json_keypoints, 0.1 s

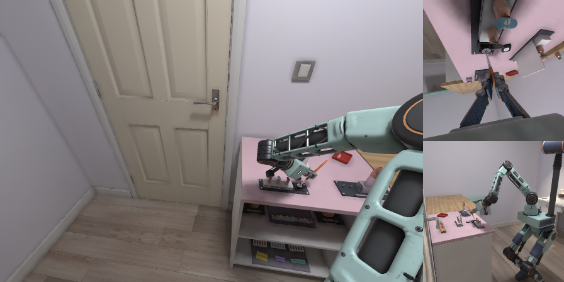R 518 -231 82, 28 -77 -57, 94 34 0, 7. Base. Camera 8 140 583, 82 5 -57, 6 -100 0
{"arm": {"points": [484.8, -138.8, 151.1, 505.6, -236.0, 82.5, 531.2, -226.7, 82.5]}, "base": [0.0, 0.0, 0.000]}

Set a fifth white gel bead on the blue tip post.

{"arm": {"points": [487.7, -137.7, 151.2, 512.0, -233.6, 82.5, 530.8, -226.8, 82.5]}, "base": [0.0, 0.1, 0.001]}
